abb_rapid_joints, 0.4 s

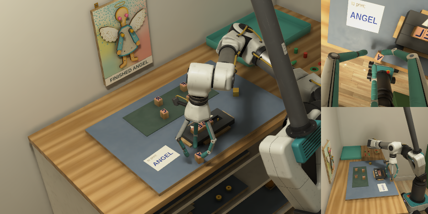R joints 124 14 -69 130 110 -96 -128, 420 109 66, 4 10 -99, -37 -92 -11, 44, tips 0 -29 199, 25 14 199, -25 14 200. Torso joints 101. Base. Camera -431 1084 1279, 56 -55 -62, -75 -66 -9
MoveAbsJ [124.3,13.7,-68.6,130.3,110.1,-96.4,-127.9], vmax, fine, tool0;
g_MoveTo 44.3;
Set_thumb [0.0,-28.5,199.4];
Set_index [24.6,14.1,199.4];
Set_middle [-25.1,14.0,199.7];
Set_torso [100.6];
Set_base [0.0,0.0,0.0];

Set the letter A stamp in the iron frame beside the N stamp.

MoveAbsJ [123.3,13.8,-69.5,131.0,108.6,-95.9,-127.8], vmax, fine, tool0;
g_MoveTo 35.3;
Set_thumb [0.0,-23.5,198.4];
Set_index [18.6,11.0,197.4];
Set_middle [-18.1,11.0,197.7];
Set_base [-0.1,-0.1,0.0];
